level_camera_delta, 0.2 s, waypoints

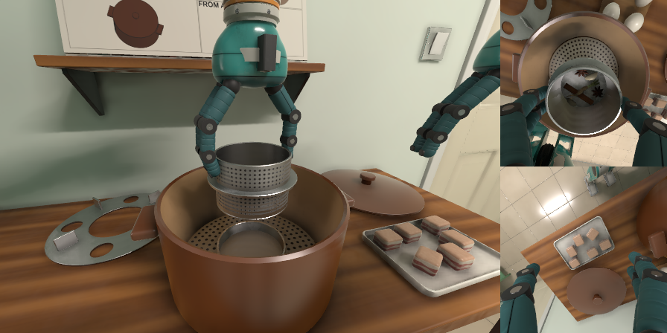R 318 75 256, 0 100 0, -98 0 20, 126, tips 0 -75 146, 12 74 147, -12 74 147. L 2 86 256, 0 100 1, 90 0 44, 97, tips 0 59 146, 12 -56 147, -12 -56 147. Base. Head -14 22. Camera 275, 0 37 93, 100 0 0

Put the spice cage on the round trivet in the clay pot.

R500500500i500500500m500500500 L500539500500500500486t500485501i500512501m500512501 B500500500 E501500
